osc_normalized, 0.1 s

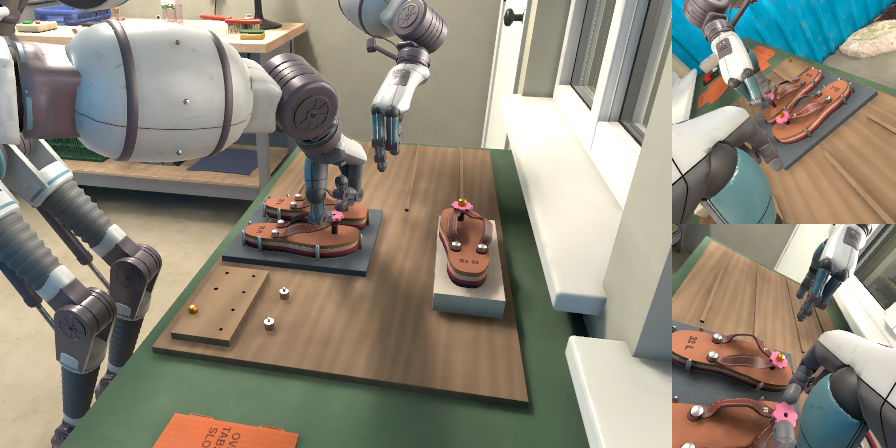R 704 -173 76, 0 0 -100, 37 93 0, 11, tips 24 35 133, 26 78 135, 9 56 79. L 752 67 101, 1 -1 -100, 13 99 -1, 47, tips 21 -12 154, 21 -104 155, 9 -54 93. Base. Camera 880 -910 464, -21 86 -47, 97 23 0

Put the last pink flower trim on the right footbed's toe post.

[0.000, 0.000, -0.010, 0.000, 0.000, 0.000, 1.00, 0.000, 0.000, 0.000, 0.000, 0.000, 0.000, 0.000, 0.000, 0.000, 0.000, 0.000, 0.000, 0.000, 0.000, 0.000, 0.20, 0.000, 0.000, 0.000, 0.000, 0.000, 0.000, 0.000, 0.000, 0.000, 0.000, 0.000, 0.000]
